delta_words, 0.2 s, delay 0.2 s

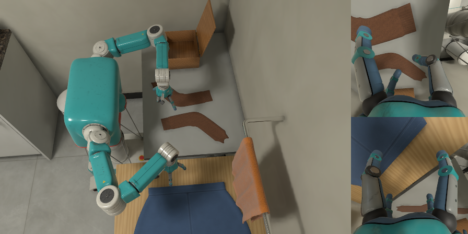R -37 1286 444, 0 100 1, -8 -1 100, 126, tips 0 -73 123, 72 0 123, 0 72 123, -72 0 123. L -70 1282 847, 0 100 0, -74 1 -67, 40, tips 0 17 124, 88 0 115, 0 -36 123, -88 0 115. Camera 1429, -1 87 50, 100 1 0

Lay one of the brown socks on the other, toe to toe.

R left 1 near 1 tipaway 0 L left 5 down 49 near 56 cw 20 open 1t500500500i500500500m500500500r500500500
